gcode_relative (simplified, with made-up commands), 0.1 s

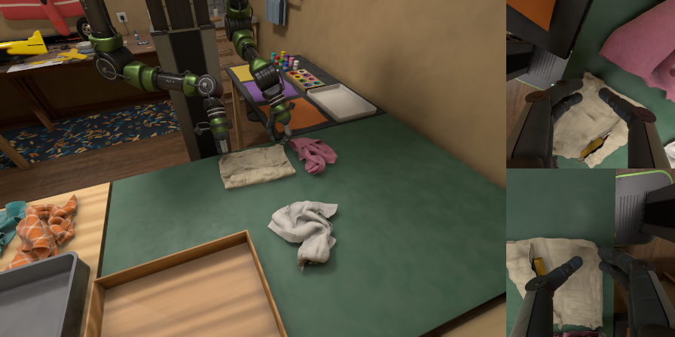R 315 24 42, 0 0 -100, -100 1 0, 22, tips 0 -20 145, 12 19 147, -12 19 147. L 321 248 49, 0 0 -100, 92 39 0, 22, tips 0 20 146, 12 -19 146, -12 -19 146. Base. Camera 985 -63 600, -69 21 -70, 32 95 -4

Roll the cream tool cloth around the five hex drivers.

T1 G91 G1 X-0.3 Y0.6 Z-4.4 A0.0 B0.0 C0.0 S22.5
T2 G91 G1 X-1.2 Y0.1 Z-4.7 A0.0 B0.0 C0.0 S22.4
